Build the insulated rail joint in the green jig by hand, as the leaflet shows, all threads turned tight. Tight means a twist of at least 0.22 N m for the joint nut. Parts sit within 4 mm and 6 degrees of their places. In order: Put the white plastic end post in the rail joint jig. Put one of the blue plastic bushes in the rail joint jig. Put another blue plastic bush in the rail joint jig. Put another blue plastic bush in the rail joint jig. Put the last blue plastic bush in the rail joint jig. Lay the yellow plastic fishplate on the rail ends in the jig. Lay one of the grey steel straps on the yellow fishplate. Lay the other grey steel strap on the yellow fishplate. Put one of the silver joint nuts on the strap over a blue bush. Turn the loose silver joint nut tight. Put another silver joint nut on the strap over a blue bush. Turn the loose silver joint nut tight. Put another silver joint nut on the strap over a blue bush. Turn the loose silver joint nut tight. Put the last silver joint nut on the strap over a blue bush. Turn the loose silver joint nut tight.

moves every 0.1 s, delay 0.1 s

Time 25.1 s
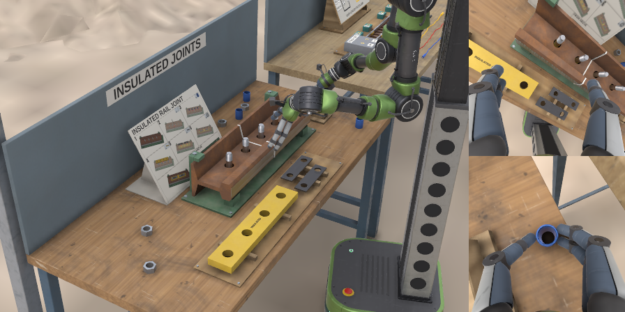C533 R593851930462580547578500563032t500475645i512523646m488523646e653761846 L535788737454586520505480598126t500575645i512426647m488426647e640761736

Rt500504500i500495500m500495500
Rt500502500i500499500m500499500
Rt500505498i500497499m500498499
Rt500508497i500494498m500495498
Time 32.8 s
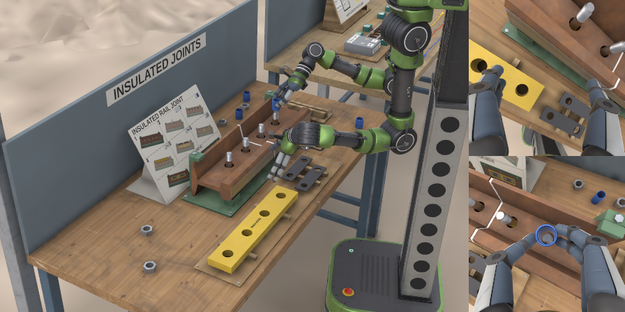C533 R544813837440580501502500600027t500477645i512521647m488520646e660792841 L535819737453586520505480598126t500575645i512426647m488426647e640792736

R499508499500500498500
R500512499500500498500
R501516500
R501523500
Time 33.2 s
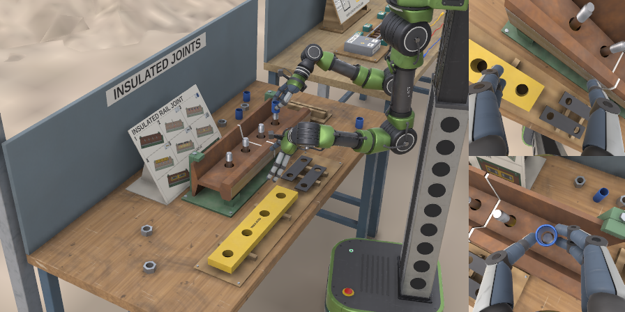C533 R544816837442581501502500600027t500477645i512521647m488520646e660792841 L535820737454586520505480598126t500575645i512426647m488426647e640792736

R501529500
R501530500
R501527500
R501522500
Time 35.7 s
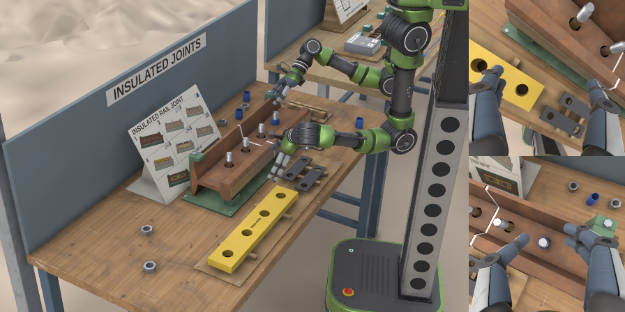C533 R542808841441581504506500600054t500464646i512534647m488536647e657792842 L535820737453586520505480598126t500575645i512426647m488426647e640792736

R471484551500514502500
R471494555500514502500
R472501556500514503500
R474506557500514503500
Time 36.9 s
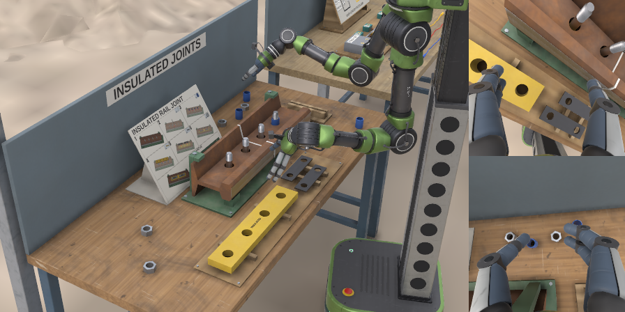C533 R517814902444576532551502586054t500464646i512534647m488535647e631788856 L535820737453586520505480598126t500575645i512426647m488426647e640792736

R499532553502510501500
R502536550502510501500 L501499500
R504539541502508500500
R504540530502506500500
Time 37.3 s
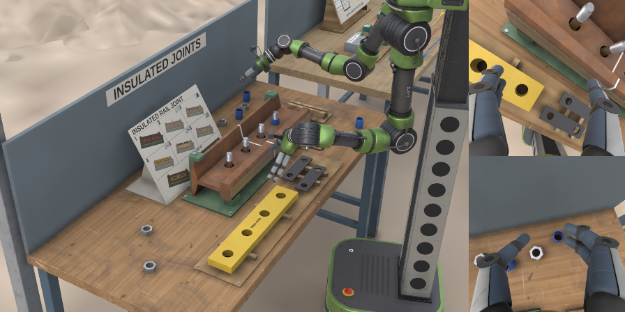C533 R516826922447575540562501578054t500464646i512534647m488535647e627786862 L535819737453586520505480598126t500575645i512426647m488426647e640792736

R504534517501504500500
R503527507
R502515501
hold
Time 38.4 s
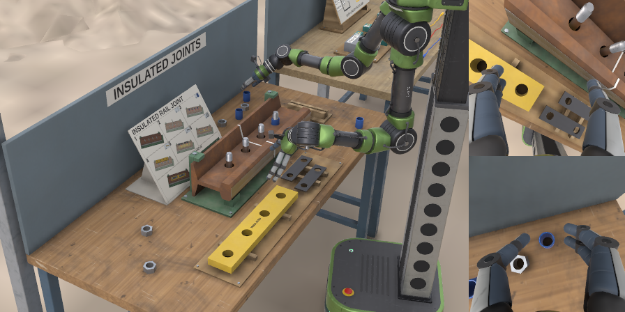C533 R517839928449574544565500576054t500464646i512534647m488535647e625785865 L535819737454586520505480598126t500575645i512426647m488426647e640792736

R501499499
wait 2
R500506499
R499514499501500500500t500504500i500496500m500495500
R499521499t500505500i500495500
R500523499t500505500i500495500m500495500
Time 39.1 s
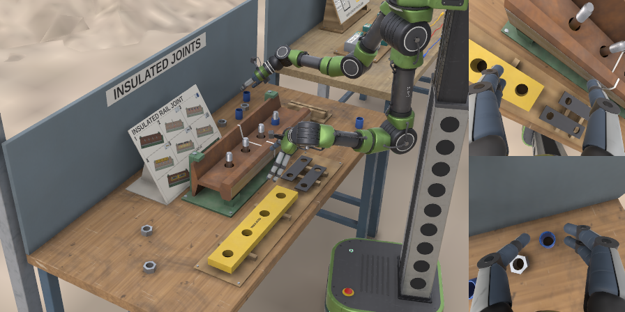C533 R517841928450574544565500576052t500465646i512534647m488534647e625784865 L535819737453586520505480598126t500575645i512426647m488426647e640792736

R501522499t500504499m500497499
R501518499t500501500i500499500m500499500
R501511500i500499500m500499500
hold
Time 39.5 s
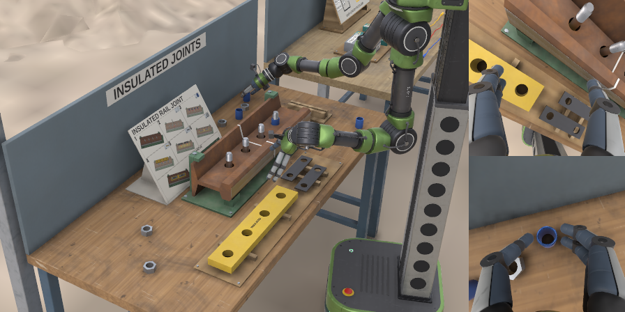C533 R517850927450574544565499576043t500470645i512530647m488530647e623783866 L535819737454586520505480598126t500575645i512426647m488426647e640792736

hold
Rt500504500i500496500m500496500
Rt500505500i500495500m500495500
Rt500505500i500495500m500495500
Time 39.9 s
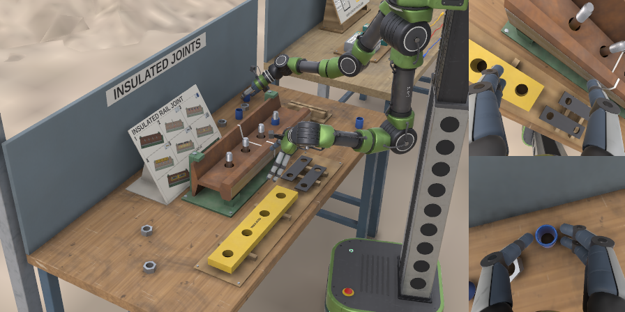C533 R517851928449574544565499576041t500470646i512528647m488529647e622783867 L535819737453586520505480598126t500575645i512426647m488426647e640792736

Rt500505500i500495500m500495500
Rt500505500i500495500m500495500
Rt500505500i500495500m500495500
Rt500500499i500499500m500495500
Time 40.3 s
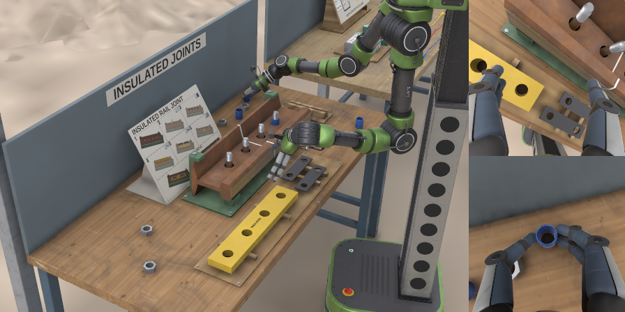C533 R517851928450574544565499576029t500476646i512523647m488522647e622783867 L535819737454586520505480598126t500575645i512426647m488426647e640792736

Rt500503499i500498499m500498499
Rt500506498i500495498m500497498
Rt500510497i500493498m500495498
Rt500510497m500494498
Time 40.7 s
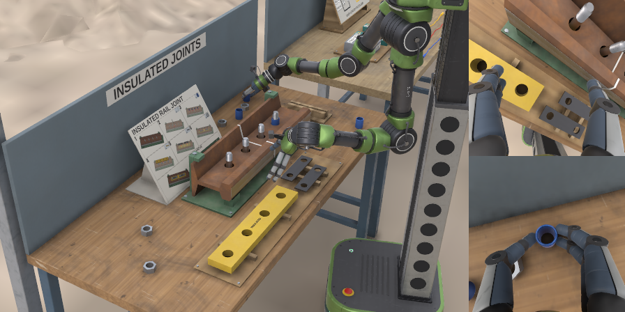C533 R517851927450574544565499576028t500477645i512522647m488521647e622783867 L535819737453586520505480598126t500575645i512426647m488426647e640792736

Ri500493498
hold
hold
R500488499
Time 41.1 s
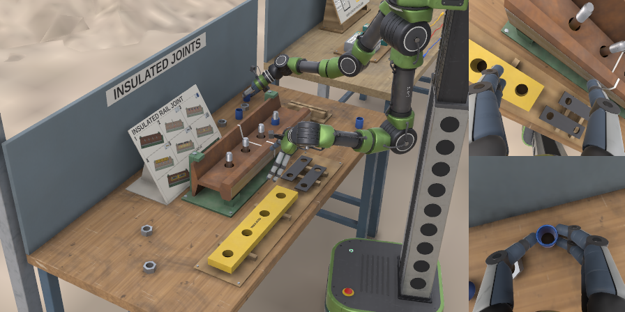C533 R517851927450574544565499576026t500478645i512522647m488521646e622783867 L535819737453586520505480598126t500575645i512426647m488426647e640792736

R499476496
R496464487500497501500
R492459476499494501500
R488459464499491501500
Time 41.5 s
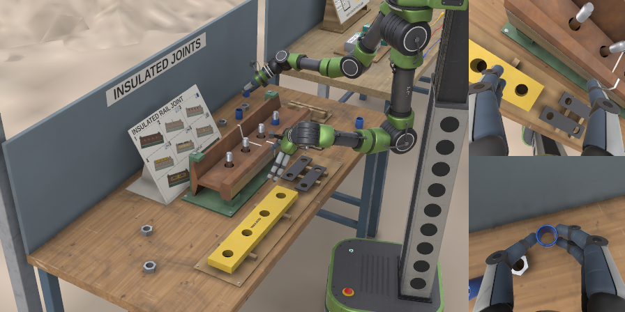C533 R516843925448574543564500577026t500478645i512522647m488521646e624784865 L535819737454586520505480598126t500575645i512426647m488426647e640792736

R487461456499490500500
R487465450499488500500
R489468447499488500500
R491470445499487501500
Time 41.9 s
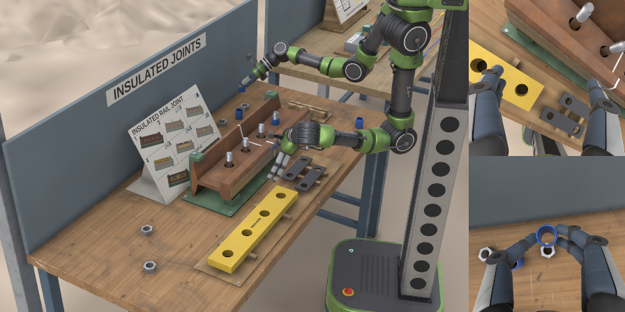C533 R511829909443574535554501584026t500478645i512522647m488521646e626786860 L535819737454586520505480598126t500575645i512426647m488426647e640792736

R493472444499487500500
R496474443499486500500
R498475442499486500500
R501477441500485500500
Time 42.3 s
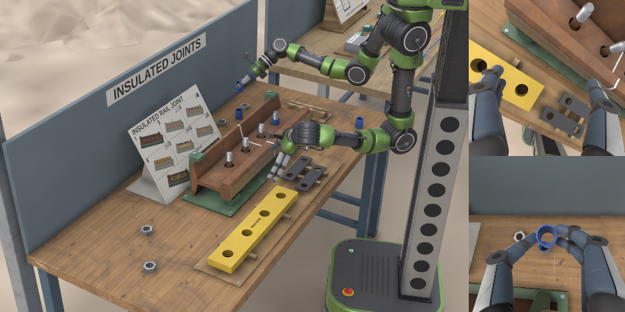C533 R508819888438575525539502592026t500478645i512522647m488521646e627787855 L535819737453586520505480598126t500575645i512426647m488426647e640792736

R503479441500485500500
R506480441500485500500
R508481441500485500500
R512482441500485499500
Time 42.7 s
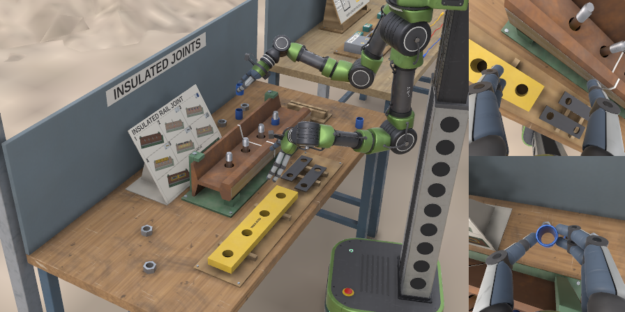C533 R509812867435575514522501598026t500478645i512522647m488521646e629788851 L535819737454586520505480598126t500575645i512426647m488426647e640792736

R514484441500484499500
R516485442500484499500
R519487442500484500500
R521489443501483500500
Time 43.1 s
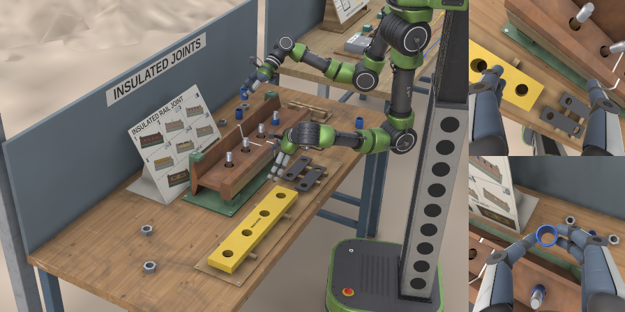C533 R514806845434575501503501600026t500478645i512522647m488521646e632789847 L535819737454586520505480598126t500575645i512426647m488426647e640792736

R524491443501483500500
R526495444501482500500
R527500445500483500500
R525510453500485500500
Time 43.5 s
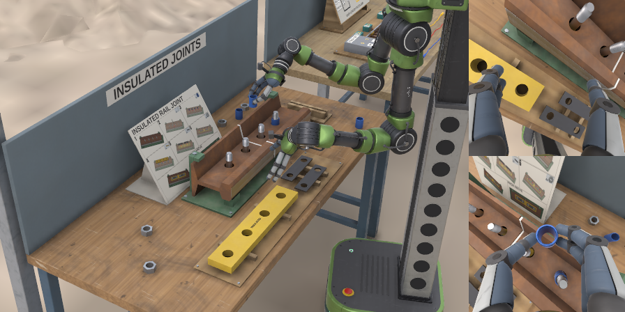C533 R522804824435575489481499598026t500478645i512522647m488521646e636790843 L535819737454586520505480598126t500575645i512426647m488426647e640792736

R521519462500487500500
R514523477500492500500
R507522490500496500500
R503514498
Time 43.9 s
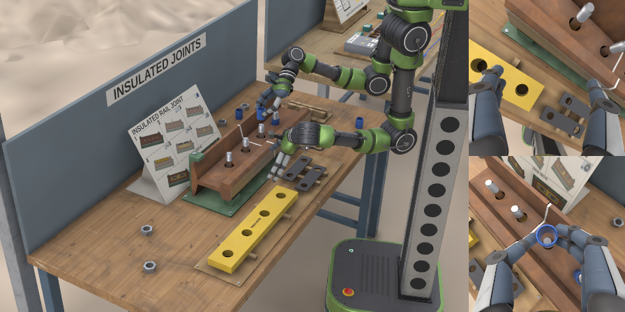C533 R529810811437575480468498595026t500478645i512522647m488521646e641791842 L535819737454586520505480598126t500575645i512426647m488426647e640792736

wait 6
R501500501
hold
hold
hold
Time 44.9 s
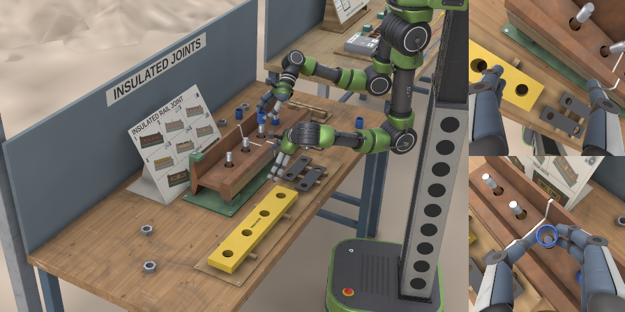C533 R529813811438575480467498595026t500478645i512522647m488521646e642791842 L535819737454586520505480598126t500575645i512426647m488426647e640792736

R501504500
R500509500
R500513500
R501516500
R501523501
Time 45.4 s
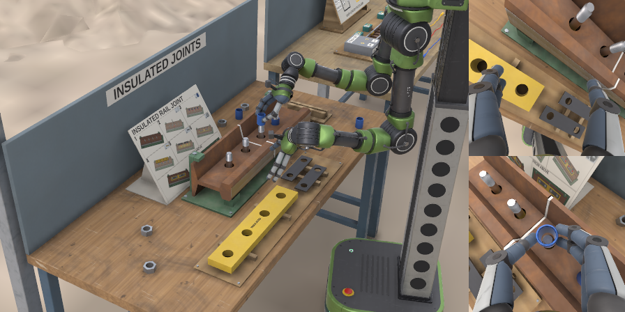C533 R529816811438575480467499595026t500478645i512522647m488521646e642791842 L535819737454586520505480598126t500575645i512426647m488426647e640792736

R501529501
R501529501
R501525500
R501520500
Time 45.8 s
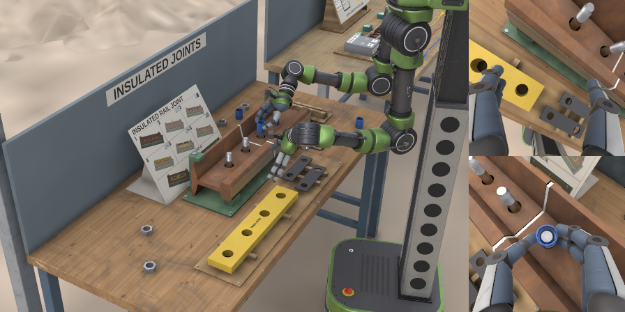C533 R528825811438575480467498595026t500478645i512522647m488521646e643792842 L535819737454586520505480598126t500575645i512426647m488426647e640792736

R502516500t500506499i500494499m500495499
R501510500t500502500i500498500m500498500
Rt500499500i500501500m500501500
Rt500498500i500502500m500502500
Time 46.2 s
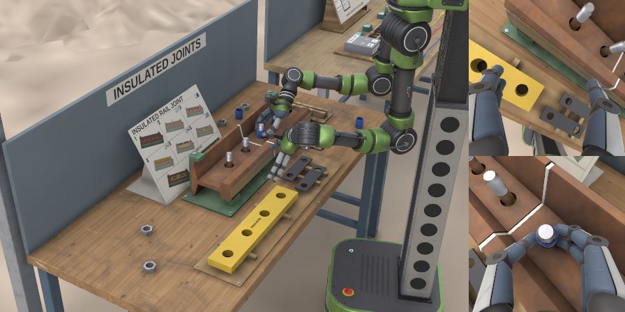C533 R529832811438575480467498595027t500477645i512522647m488521647e644792842 L535819737454586520505480598126t500575645i512426647m488426647e640792736

Rt500497500i500503500m500504500
Rt500496500i500505500m500505500
Rt500495500i500505500m500508500
Rm500508500
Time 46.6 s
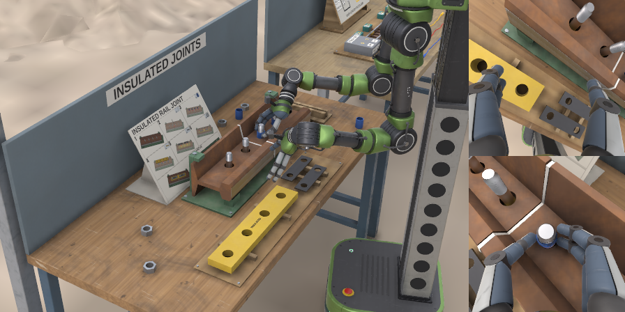C533 R528832811438575480467498595033t500474646i512525647m488523646e644792842 L535819737454586520505480598126t500575645i512426647m488426647e640792736

Rm500507500
hold
hold
hold
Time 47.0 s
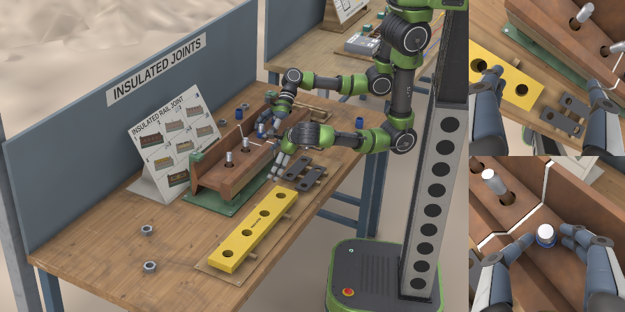C533 R528832811438575480467498595043t500470646i512528647m488532646e644792842 L535819737454586520505480598126t500575645i512426647m488426647e640792736

R501488500m500500501
R501476501t500495500i500505500m500502501
R501460502t500494500i500507500m500503500
R500451506499502499500
R499447518498505499500t500497500
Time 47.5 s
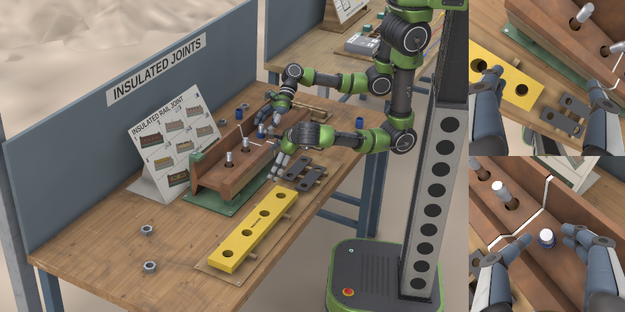C533 R529825811438575480468499595049t500467646i512532647m488533647e644792842 L535819737454586520505480598126t500575645i512426647m488426647e640792736

R497449531498508498500
R497454542498510498500
R497458548498511498500
R498464552498512498500
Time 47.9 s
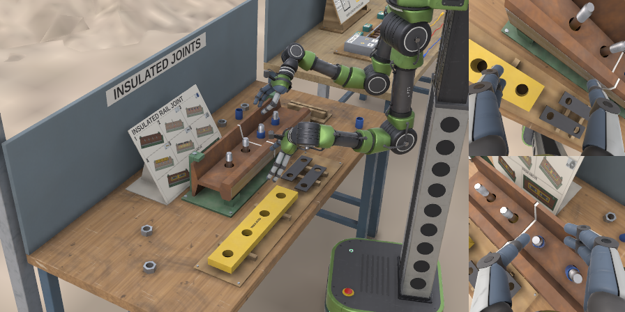C533 R527806821438576483476501597054t500464646i512535647m488535647e640791843 L535819737454586520505480598126t500575645i512426647m488426647e640792736

R498469556499512498500
R497475559499512498500
R496481560500511498500
R493490561500509498500
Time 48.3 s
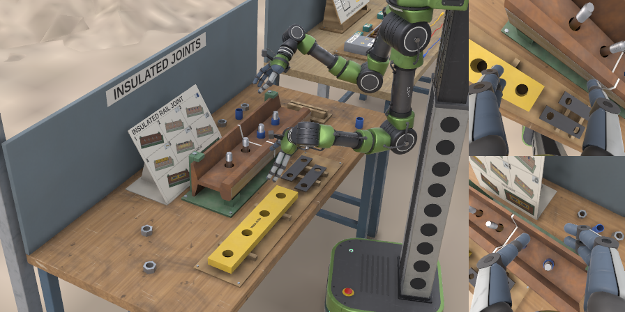C533 R526795841438578491490504599054t500464646i512535647m488535647e635790847 L535819737453586520505480598126t500575645i512426647m488426647e640792736

R490499561501507498500
R486509560501505499500
R483518557501503500500
R481528552501501501500
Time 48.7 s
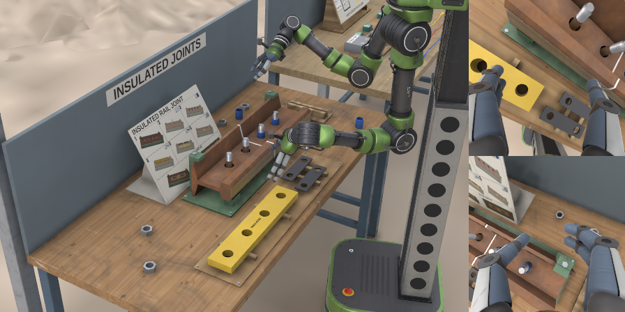C533 R523794863439579496499504600054t500464646i512535647m488535647e628788853 L535819737453586520505480598126t500575645i512426647m488426647e640792736

R479536546502499502500
R479544539502497502500
R481550531502495502500
R484555523501493503500
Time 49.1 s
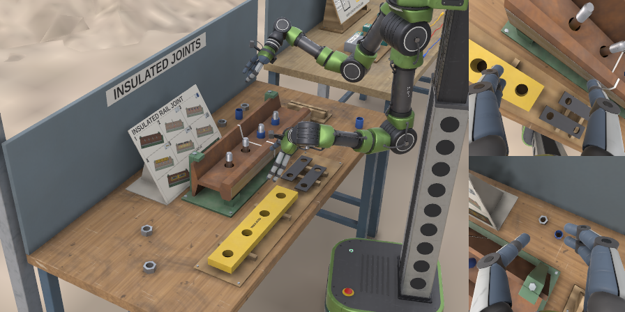C533 R515806880438578497498503600054t500464646i512535647m488535647e623785860 L535819737453586520505480598126t500575645i512426647m488426647e640792736

R487558516501492503500
R491556509502493503500
R495551503502493503500
R499540499
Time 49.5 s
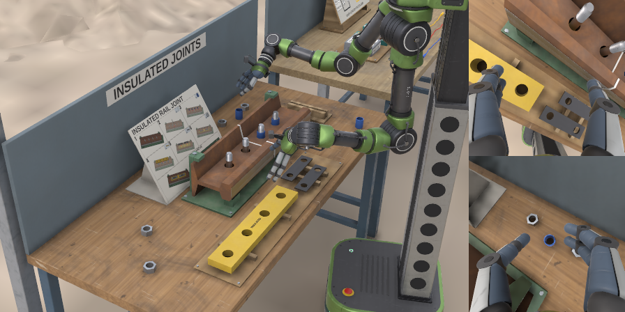C533 R509827887436576492489502599054t500464646i512535647m488535647e617781865 L535819737453586520505480598126t500575645i512426647m488426647e640792736

R500528499501497501500
R501516499
hold
hold
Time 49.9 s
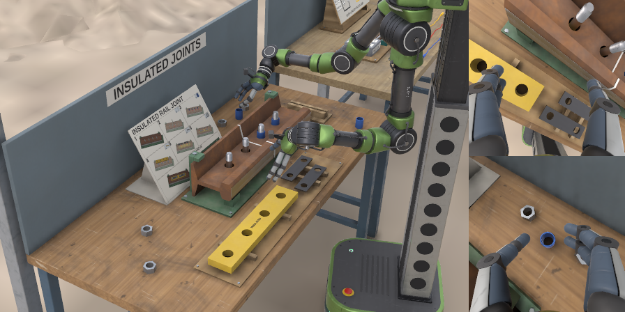C533 R508839887435575490484500599054t500464646i512535647m488535647e615780866 L535819737453586520505480598126t500575645i512426647m488426647e640792736

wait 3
R501499499
hold
hold
R500506499
R499514499t500504500i500495500m500496500
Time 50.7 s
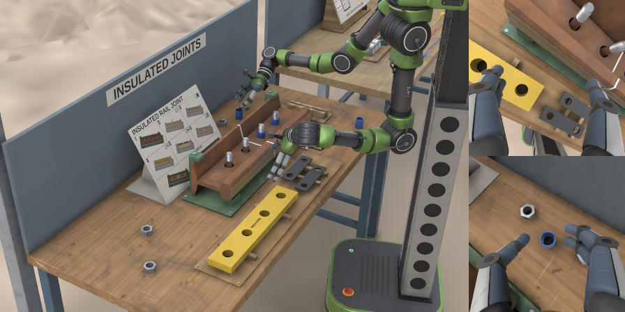C533 R508839887435575490484500599054t500464646i512535647m488535647e615780866 L535819737453586520505480598126t500575645i512426647m488426647e640792736

R499521499t500505500m500495500
R499523499t500505500i500495500m500495500
R500523499i500497499m500498499
R501519499t500506499i500495499m500495500
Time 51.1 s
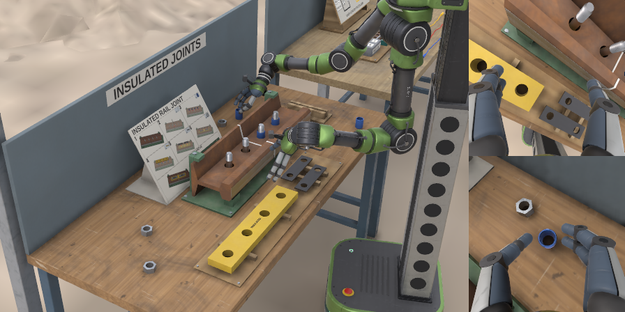C533 R508847887435575490484500599045t500469646i512530647m488531647e612778868 L535819737454586520505480598126t500575645i512426647m488426647e640792736

R501511500t500501500i500499500m500499500
hold
hold
Rt500504500i500496500m500496500
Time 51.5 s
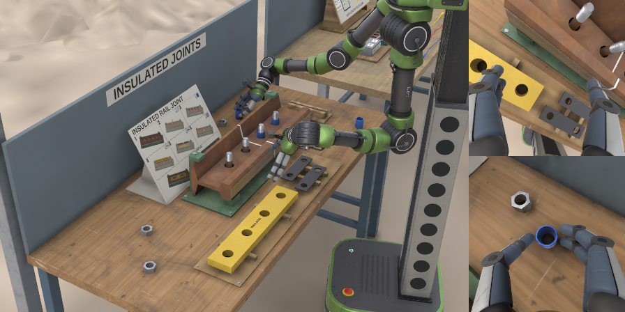C533 R508851887435575490484500599041t500471646i512529647m488529646e610777869 L535819737453586520505480598126t500575645i512426647m488426647e640792736

Rt500505500i500495500
Rt500505500i500495500m500495500
Rt500505500i500495500m500496500
Rt500505500i500495500m500496500
Rt500505500i500495500m500496500
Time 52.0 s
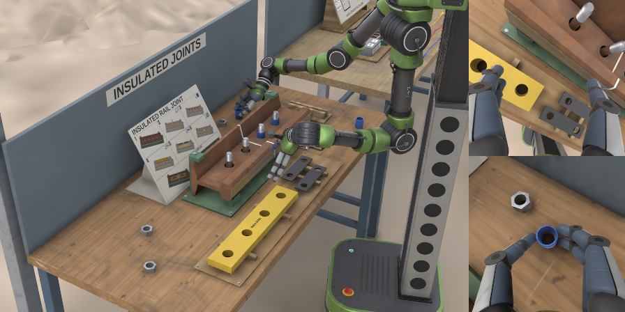C533 R508851887435575490484500599031t500476646i512523647m488524646e610777869 L535819737454586520505480598126t500575645i512426647m488426647e640792736

Rt500501500i500499500m500499500
Rt500504498i500496498m500498499
Rt500508497i500494498m500495499
Rt500509496i500493497m500494498
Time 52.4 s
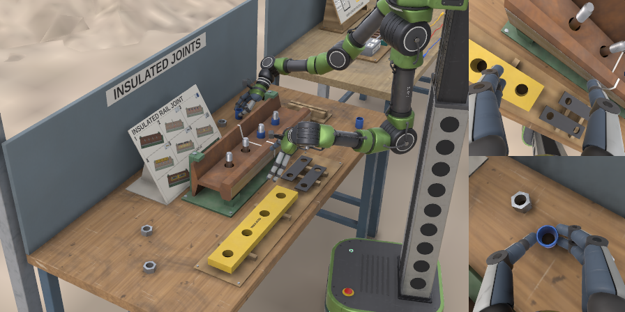C533 R508851887435575490484500599028t500478645i512522647m488523646e610777869 L535819737453586520505480598126t500575645i512426647m488426647e640792736

Rt500508497i500493498
Rt500508498i500492498m500493498
hold
hold
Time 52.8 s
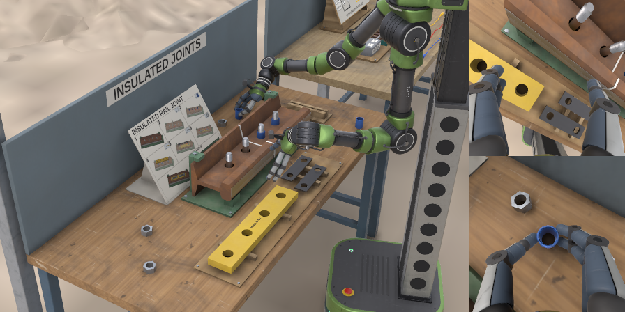C533 R508851887435575490484500599027t500479645i512522647m488523646e610777869 L535819737453586520505480598126t500575645i512426647m488426647e640792736

R501488499
R499475498
R493461496501500499500
R488451492
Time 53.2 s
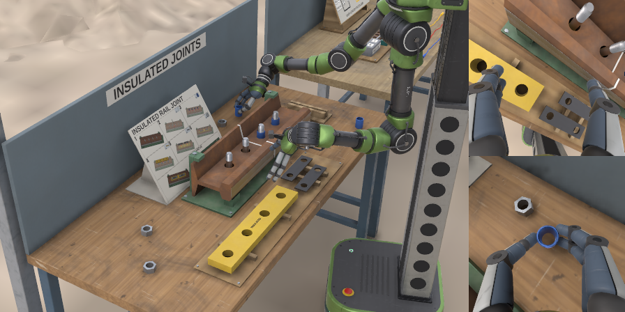C533 R507846887435575490484500599027t500479645i512522647m488522646e612778868 L535819737454586520505480598126t500575645i512426647m488426647e640792736

R484444489502501498500
R483441485503502498500
R484439481503503499500
R487439479503503499500
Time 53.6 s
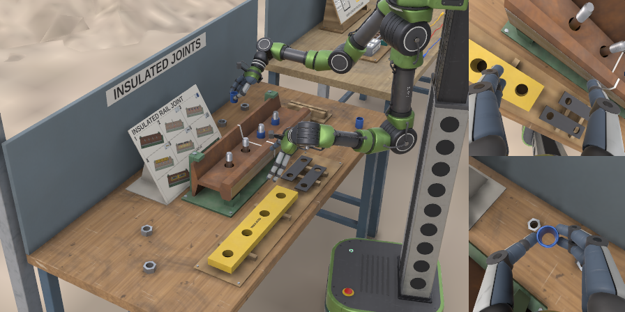C533 R501826883437577493486497599027t500479645i512522647m488522646e611779865 L535819737454586520505480598126t500575645i512426647m488426647e640792736

R490440476502504499500
R492441473502504499500
R495442469502505500500
R497444466501506501500
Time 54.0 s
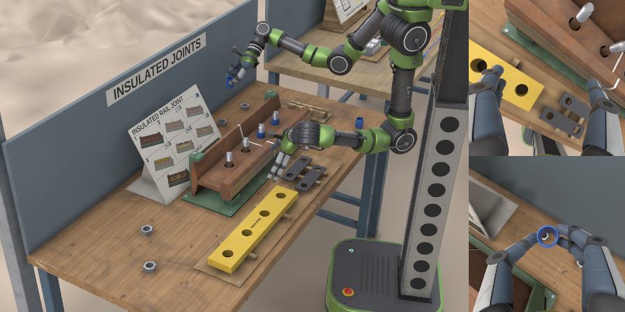C533 R497805874438578499491494599027t500479645i512522647m488522646e609779861 L535819737453586520505480598126t500575645i512426647m488426647e640792736

R500449460500507502500
R501458456498507502500
R500483454496506503500
R497509457495504503500
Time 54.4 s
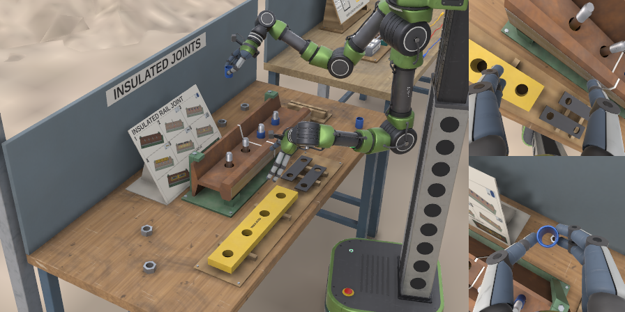C533 R497788860436577504499495600027t500479645i512522647m488522646e608779855 L535819737454586520505480598126t500575645i512426647m488426647e640792736

R496533469496502502500
R496542482497501502500
R498539493
R500530498
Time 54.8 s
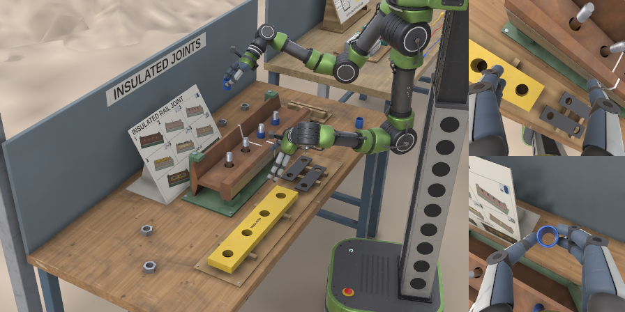C533 R495798849435576502503499600027t500479645i512522647m488522646e612782850 L535819737454586520505480598126t500575645i512426647m488426647e640792736

R501517500
hold
hold
hold
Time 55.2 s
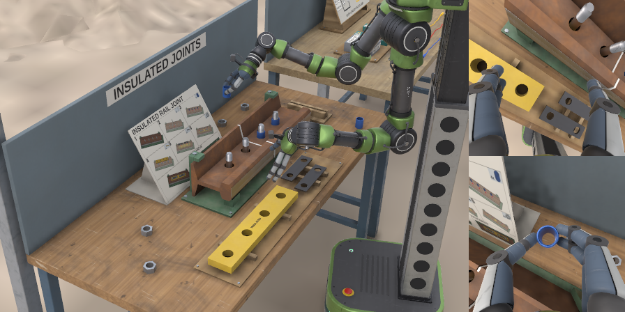C533 R495805849434575502503500600027t500479645i512522647m488522646e615783850 L535819737453586520505480598126t500575645i512426647m488426647e640792736

hold
B499504499
B498510497
B497518494
B496525491
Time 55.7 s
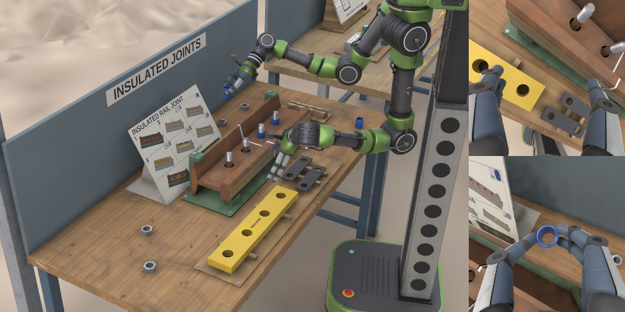C533 R495805848434575502503500600027t500479645i512522647m488522646e615783848 L535819736454586520506481598126t500575645i512426647m488426647e640792734

B495532489
B493538487
B492544485
B492549484
